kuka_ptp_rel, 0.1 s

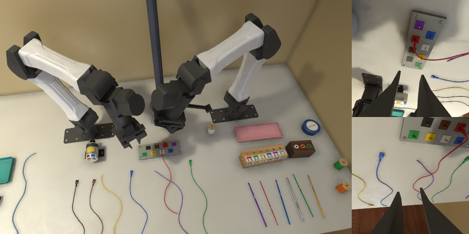R joints 56 -27 126 52 102 29, 205 -115 126, 44 26 -86, -41 91 7, 26. L joints 67 -7 112 51 80 -21, 163 19 121, -1 -43 -90, 100 0 -1, 26. Camera 601 -43 840, -55 9 -83, 16 99 1

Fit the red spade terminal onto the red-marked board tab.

END
